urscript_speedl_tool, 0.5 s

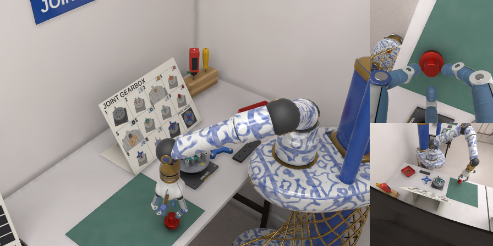R -47 1065 901, 1 100 0, -76 0 65, 38, tips 0 -27 147, 23 13 147, -23 14 147. Base. Camera 1148, 0 62 78, 100 0 0

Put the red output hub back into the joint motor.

speedl(in_tool([0.000, 0.000, 0.053, 0.00, 0.00, 0.00]), a=5)
rq_move(187)
set_thumb([0.000, 0.000, 0.000])
set_index([0.000, 0.000, 0.000])
set_middle([0.000, 0.000, 0.000])
set_base([0.000, 0.000, 0.000])
